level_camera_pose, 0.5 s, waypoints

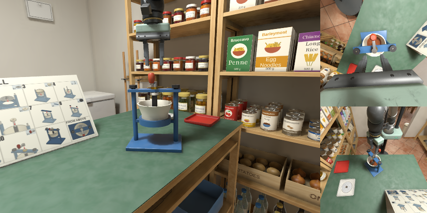R -20 -17 619, 0 100 0, -99 0 10, 40. Base. Camera 292, 0 22 97, 100 2 0
R495496405500600500401500510040 B500500500

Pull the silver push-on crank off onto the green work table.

R494512405500600500401500510040
